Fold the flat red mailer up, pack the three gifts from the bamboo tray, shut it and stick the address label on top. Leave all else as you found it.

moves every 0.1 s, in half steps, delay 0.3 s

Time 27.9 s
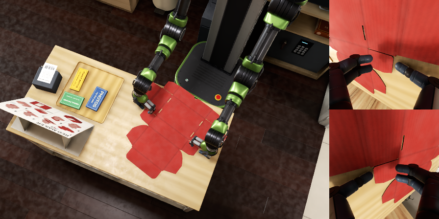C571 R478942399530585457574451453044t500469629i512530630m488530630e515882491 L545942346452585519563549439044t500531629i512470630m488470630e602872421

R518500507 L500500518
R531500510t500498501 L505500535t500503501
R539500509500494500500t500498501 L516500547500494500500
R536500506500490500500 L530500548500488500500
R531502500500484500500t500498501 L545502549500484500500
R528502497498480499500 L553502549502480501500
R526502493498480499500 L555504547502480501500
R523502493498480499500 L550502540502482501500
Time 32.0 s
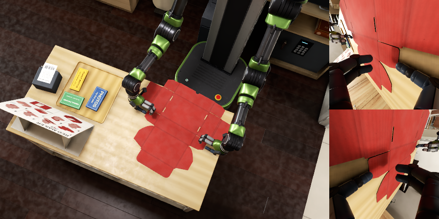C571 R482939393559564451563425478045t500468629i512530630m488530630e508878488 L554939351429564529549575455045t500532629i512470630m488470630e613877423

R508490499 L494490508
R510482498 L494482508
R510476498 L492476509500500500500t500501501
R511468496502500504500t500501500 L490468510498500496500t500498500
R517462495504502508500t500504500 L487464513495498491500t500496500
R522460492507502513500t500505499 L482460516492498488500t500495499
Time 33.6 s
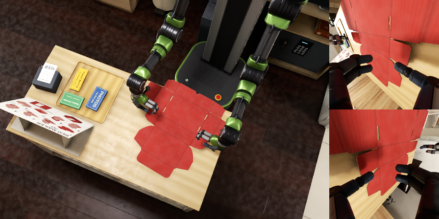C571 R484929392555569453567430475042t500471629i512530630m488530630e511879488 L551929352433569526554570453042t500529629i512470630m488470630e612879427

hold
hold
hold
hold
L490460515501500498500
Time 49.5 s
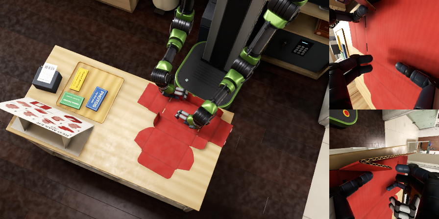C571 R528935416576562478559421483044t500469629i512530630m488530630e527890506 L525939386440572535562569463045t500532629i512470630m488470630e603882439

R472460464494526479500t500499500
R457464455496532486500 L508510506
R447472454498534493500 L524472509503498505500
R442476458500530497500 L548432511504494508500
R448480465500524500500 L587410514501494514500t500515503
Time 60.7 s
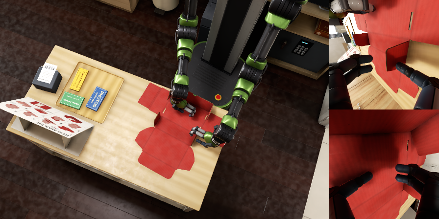C571 R535941394547583470573444461045t500468630i512530630m488530630e532884490 L541928356426562527548576456046t500532630i512470630m488470630e610879428

L459522518496500507500
hold
L496508507
hold
hold
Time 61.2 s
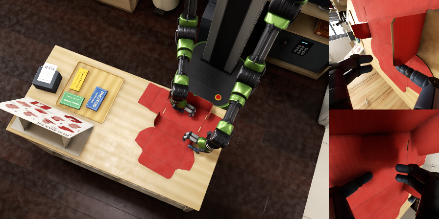C571 R535941394547583470573444461045t500468629i512530630m488530630e532884490 L531930351421556526539578452044t500531629i512470630m488470630e606873422

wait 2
L503500505
L507498511
L509490518503500500500
L511480522504500498500
L514468527508500496500
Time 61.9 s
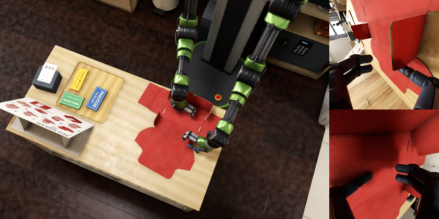C571 R535941394547583470573444461045t500468629i512530630m488530630e532884490 L531931352421555526539579452044t500531629i512470630m488470630e606874423

L518462532509500495500
L521460540511500493500
L525462549512500492500t500500501
L530466555513500493500
L532474559513500493500
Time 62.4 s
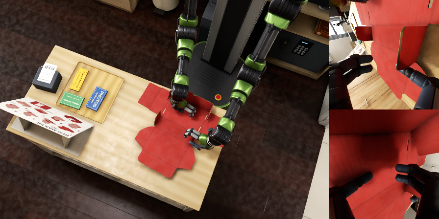C571 R535941394547583470573444461045t500468629i512530630m488530630e532884490 L533927356421555527540579454045t500532629i512470630m488470630e608877426

L533484563512500494500
L535494565509500495500
L532502562t500501500
L530510555
L523514547t500502500
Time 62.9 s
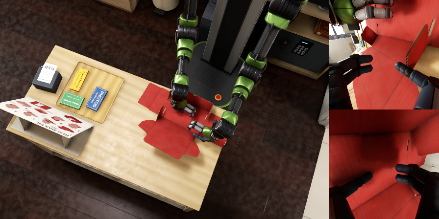C571 R535941394547583470573444461045t500468629i512530630m488530630e532884490 L537920364424557531543580459044t500531630i512470630m488470630e611881432

L519516536t500503500
L513516526t500504501
L507518516
L504518508t500505502
L501518506
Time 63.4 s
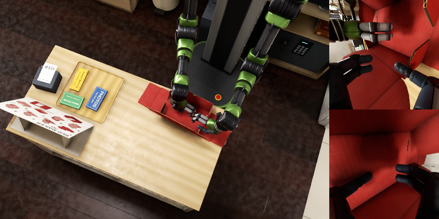C571 R535941394547583470573444461045t500468629i512530630m488530630e532884490 L544920375425558532545580461043t500529629i512470630m488470630e615886441

Rt500481505 Lt500506502
L499516502t500508502
L497514500t500509503
Lt500510503
Lt500511504
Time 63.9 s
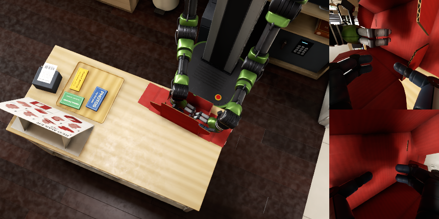C571 R535941394547583469573444462045t500468629i512530630m488530630e532884490 L545922377425558532545580461041t500528628i512470630m488470630e616887442

Lt500512504
R498510506
R496466507 Lt500513504
R491416511t500482504 Lt500514504
R471376520498500496500
R448358530495500496500t500504498 Lt500515504
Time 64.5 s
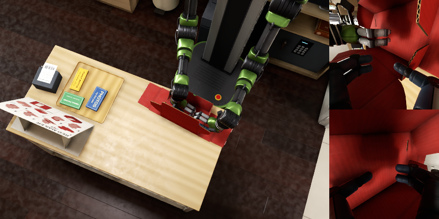C571 R535940394547583469573444462046t500468630i512530630m488530630e532884490 L545922377425559531546580461041t500528628i512470630m488470630e616887443

R413386550492498494500t500513496 Lt500516504
R382422566491498492500t500514495 Lt500516504
R358460576489498491500t500510497 Lt500516504
R347484580488498490500 Lt500516504
R345510580486498486500 L499516502t500516504
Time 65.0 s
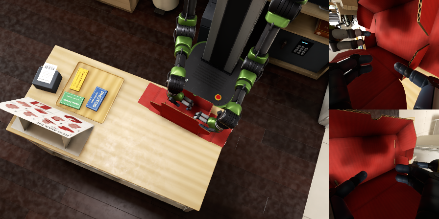C571 R530923397548582468573443462057t500456633i512530630m488530630e530885492 L545922377426559531546579461042t500529628i512470630m488470630e616887443

R343526579485498483500 L500516500
R346544578485498480500 L503516497t500516504
R353558573485498480500 L503516497
R371586563487498484500 L503516497t500515504
R398608549490500490500 L504516498
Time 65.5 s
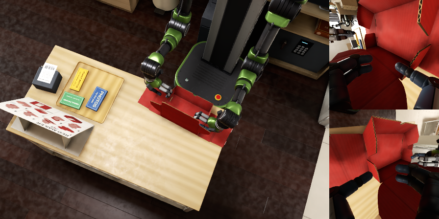C571 R500917413555574462568433469045t500468630i512530630m488530630e521887501 L545922377426559531547579461045t500532629i512470630m488470630e616887443

R438604532495500493500
R470584517 Lt500514504
R491550505
hold
Lt500513503
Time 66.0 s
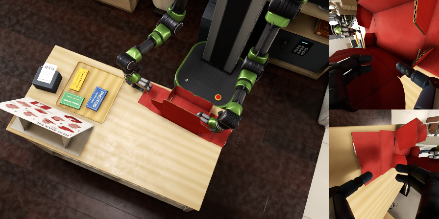C571 R476933425564564457560424476045t500468630i512530630m488530630e512887506 L546922376426559531547579461046t500533630i512470630m488470630e616887442

Lt500512503
hold
Lt500511503
hold
L497516500
Lt500511503
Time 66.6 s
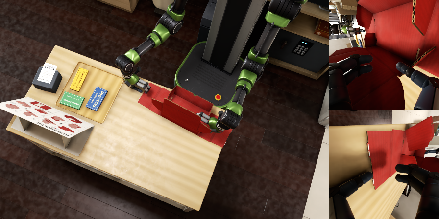C571 R475939425564564457560424476045t500468630i512530630m488530630e511887506 L546922376426559531547579461046t500533630i512470630m488470630e616887442

Lt500511503
Lt500511503
Lt500510502
L497514500
hold
L499514502503502505500
hold
L499514502
L500514500
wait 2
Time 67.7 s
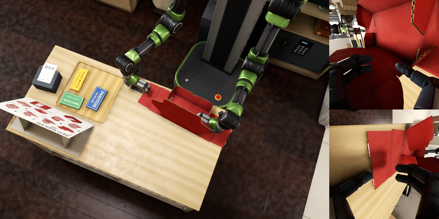C571 R475939425564564457560424476045t500468630i512530630m488530630e511887506 L546922376426559531546579461045t500532630i512470630m488470630e616887442

hold
hold
L491514505
L485514509
L480514512
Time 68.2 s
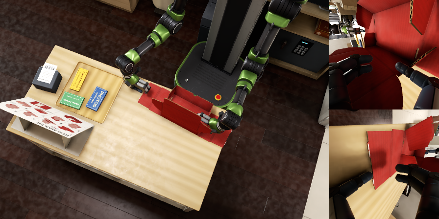C571 R475939425564564457560424476045t500468630i512530630m488530630e511887506 L547922376425559531546580461045t500532630i512470630m488470630e616887442

L477514512
L481516510
L489518507
L495520503t500512503
L497522503
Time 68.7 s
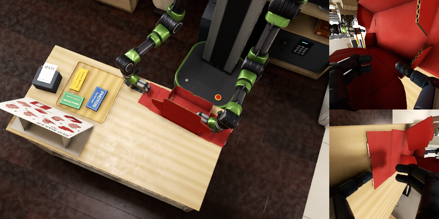C571 R475939425564564457560424476045t500468630i512530630m488530630e511887506 L545922377425559531546580461045t500531629i512470630m488470630e616887443

L500522500
L503522500
L507522498t500514504
L508520496
L507520498
Lt500516504
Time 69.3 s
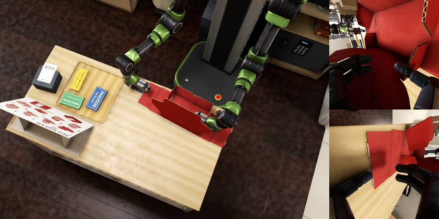C571 R475939425564564457560424476045t500468630i512530630m488530630e511887506 L544922377426559531547579461043t500530629i512470630m488470630e616887443

Lt500517504
Lt500518504
hold
Lt500519504
Lt500520504
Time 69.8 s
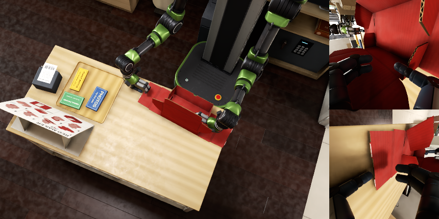C571 R475939425564564457560424476045t500468630i512530630m488530630e511887506 L544922377426559531546579460042t500529629i512470630m488470630e616887443

L506520499
L510520498t500521504
Lt500521504
Lt500521504
Lt500522504
hold
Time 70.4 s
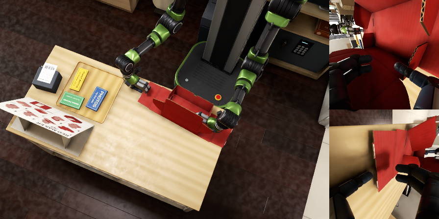C571 R475939425564564457560424476045t500468630i512530630m488530630e511887506 L545922376426559531546579460043t500529629i512470630m488470630e616887442

Lt500522504
hold
Lt500522504
R505500497
R517500488
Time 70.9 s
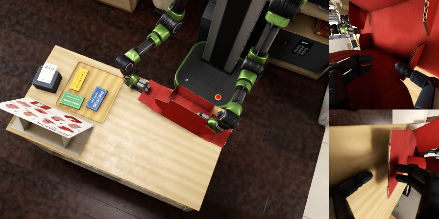C571 R475939425564564457560424476045t500468630i512530630m488530630e511887506 L546922376426559531546579460044t500531629i512470630m488470630e616887442

R531500481 L500522503t500522504
R541500474 L499522502510502503500
R544498474 L497522503513500500500
R535496479 L492522504520500498500t500522504
R523494488 L488520506525500495500
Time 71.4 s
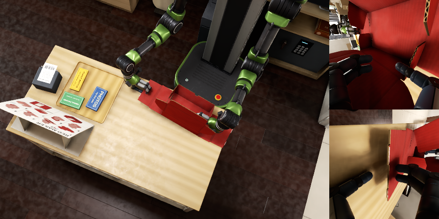C571 R476939425564564457560424476045t500468630i512530630m488530630e512887506 L546922376426559531546579460045t500531629i512470630m488470630e616887442

R511488493 L485520506529502493500
R507478495 L484520507530502491500t500521504
R512448492498500499500 L484520507530502491500
R521416486498500496500 L484520507529500493500
R539394478495500493500 L488522508524500496500
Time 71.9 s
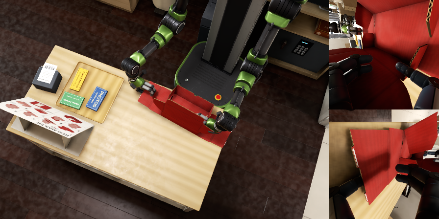C571 R483938421564564457560424476045t500468630i512530630m488530630e515887506 L544922376428560536550580467046t500532630i512470630m488470630e613885438

R555388470495500491500 Lt500519503
R571396460493498489500
R583408455494498488500t500502499 Lt500518503
R597426447494498488500
R605448441494498488500 L501522508t500516503
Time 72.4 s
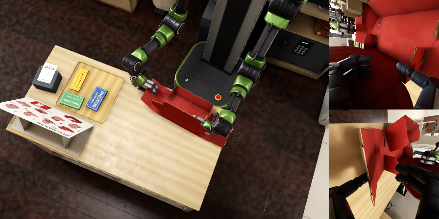C571 R486926419564562456559423476046t500467630i512530630m488530630e516887505 L542921376433560543557579478047t500533630i512470630m488470630e609880431

R608476441
R602500444t500502500
R588520453 Lt500515503
R569528463502500501500
R543524476 Lt500514503
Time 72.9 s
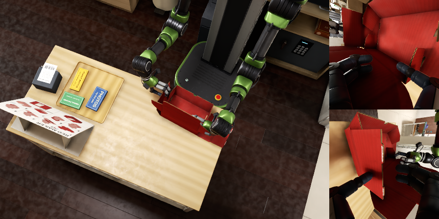C571 R505909408569555454553417480045t500468629i512530630m488530630e519887501 L541921376433560544557579478047t500534630i512470630m488470630e609880431

R524516486
R511508493t500500501 Lt500513503
Rt500499501
Rt500498501 Lt500513503
Lt500512503
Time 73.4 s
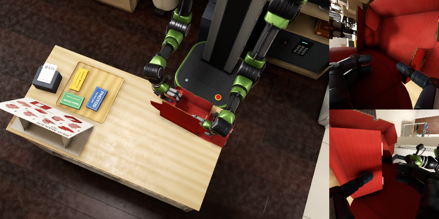C571 R518913401569556454553418480043t500470629i512530630m488530630e523887500 L541921376433560544557579478047t500534630i512470630m488470630e609880431

R500504500t500504501i500495500m500495500
R500510500500500503500
R497516503i500495500m500495500 Lt500512503
R491520505t500500501i500499500m500499500
R484520510t500503499i500497499m500497499 Lt500512503
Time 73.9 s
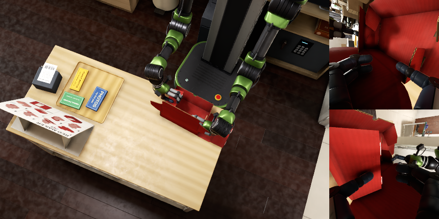C571 R518913401569556454553418480042t500471629i512530630m488530630e523887500 L541922376433560544557579478046t500533630i512470630m488470630e609880431

R472520516t500507497i500494498m500494498
R464520519500500497500t500508497i500493498m500493498
R458522523498500496500t500505499
R458526523497500495500t500492505i500502502m500502502 Lt500512503
R465534521t500488505
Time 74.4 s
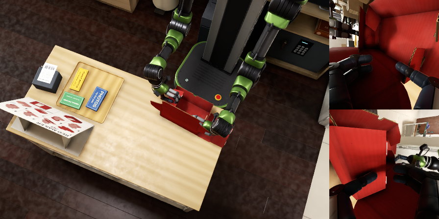C571 R516916402569557454554418480027t500479627i512524630m488524630e523888501 L542922376433560544557580479045t500532630i512470630m488470630e609880431

R475544515t500487505
R487554510t500489504
R497558503
R506556499
R504546498t500503499 L501514508t500512502
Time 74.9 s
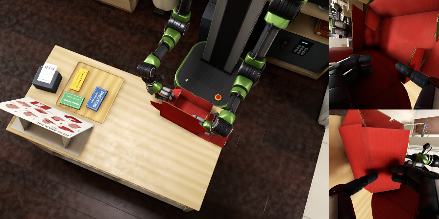C571 R509921406570554454552417481027t500479628i512522631m488522631e521888503 L542922376433560544557580479045t500532630i512470630m488470630e609880431

R503534500t500505498i500496500 L501492508
R503524500502500501500t500497500i500496498m500497499 L504472514503500505500
Rt500496501i500493497m500493498 L521466535498500509500
Rt500496501i500492498m500493499 L540468558490500512500t500505501
Rm500492499 L558474578483502515500t500494499
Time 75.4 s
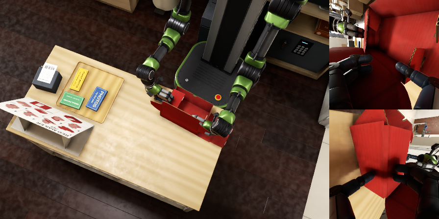C571 R508929407570554453551416482038t500473630i512530632m488526631e521888504 L541921376433559545556580479046t500533630i512470630m488470630e609880431

R504512501 L563480587479502514500t500491498
L560490585480502512500t500491498
L556498580480500512500
L555504575483500512500
L550508569483500512500
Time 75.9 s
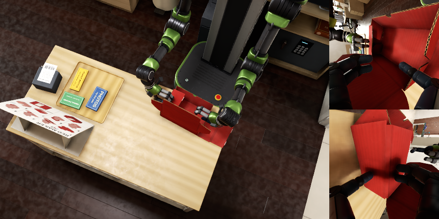C571 R508930406571553454551416482043t500469631i512532631m488528630e521888504 L549916387429558541551582473050t500537631i512470630m488470630e617888444

L535520549
L517528524
L497528495
L482522475
L472516464
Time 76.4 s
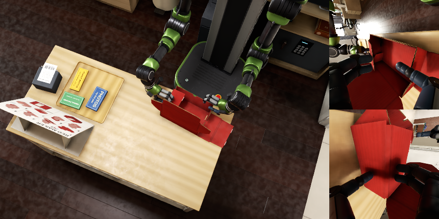C571 R508930406571553454551416482043t500469631i512531631m488528630e521888504 L559916401425557533545581463046t500532630i512470630m488470630e627893464

L468516466t500501500
L472518477
L478520489
Ri500495499 Lt500503501
L493512499t500504501
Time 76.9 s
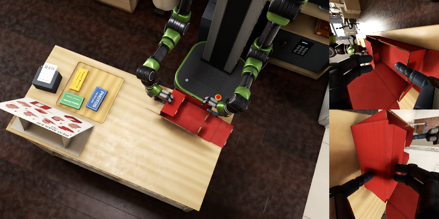C571 R508930406571554454552416481042t500469631i512529631m488526631e521888504 L556921397425557533544581462043t500530629i512470630m488470630e626893462

hold
Lt500507502
Lt500508503
hold
L499502502t500509504
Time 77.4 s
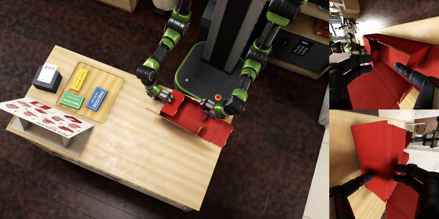C571 R508930406570554454552416481041t500469631i512528631m488526631e521888504 L553922396425557533545581461041t500528628i512470630m488470630e625892460

L503484503502502501500t500510504
L503468497t500510504
L492464475
L478466451t500502500
L469474433t500496498
L463482426t500494498
